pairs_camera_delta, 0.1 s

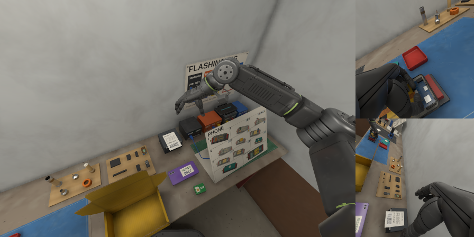R 49 -22 523, 0 69 72, -99 -11 10, 81, tips 13 -10 103, 18 89 104, 3 90 105, -11 90 102, -24 88 86. L -651 595 421, 27 66 70, 44 57 -70, 6, tips 15 -26 91, 15 -52 92, 6 -37 61, -8 -34 54, -18 -33 49. Base. Camera 1506, 0 -69 -72

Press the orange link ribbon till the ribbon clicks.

R: position x=+0 y=+0 z=+0 rotation rx=+0.0 ry=+0.0 rz=+0.0 thumb thumb_x=+0 thumb_y=+0 thumb_z=+0 index index_x=+0 index_y=+0 index_z=+0 middle middle_x=+0 middle_y=+0 middle_z=+0 ring ring_x=+0 ring_y=+0 ring_z=+0 little little_x=+0 little_y=+0 little_z=+0 | L: position x=+0 y=-4 z=-5 thumb thumb_x=+0 thumb_y=+0 thumb_z=+0 index index_x=+0 index_y=+1 index_z=+0 middle middle_x=+0 middle_y=+0 middle_z=+0 ring ring_x=+0 ring_y=+0 ring_z=+1 little little_x=+0 little_y=+0 little_z=+0 | base forward=+0 left=+0 turn_left=+0.0
